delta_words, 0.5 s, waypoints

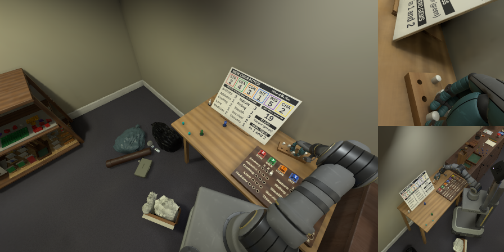R 572 701 356, 0 100 0, -3 0 100, 14, tips 12 26 105, 20 52 106, 5 53 106. Base. Camera 1483, 0 80 61, 100 0 0

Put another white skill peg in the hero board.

R right 0 close 14t501508499i499494499m500495499 B500500500
